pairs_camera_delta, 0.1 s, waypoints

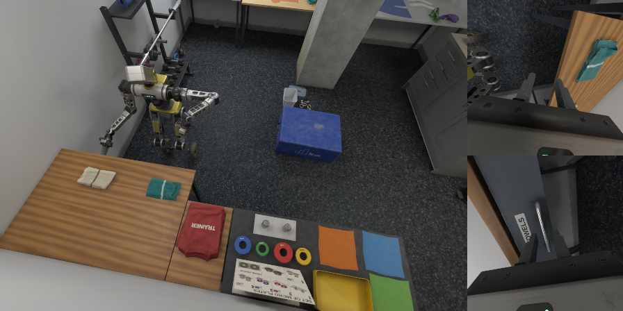R -1192 -18 1854, -17 97 -18, 3 19 98, 30. L -404 -130 1618, -27 73 63, -24 58 -78, 40. Base. Camera 2361, 2 -48 -87

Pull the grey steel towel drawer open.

R: position x=+0 y=+0 z=-1 rotation rx=-0.2 ry=-0.1 rz=+0.1 grip=-12 | L: position x=+0 y=+0 z=+0 | base forward=+1 left=+0 turn_left=+0.0
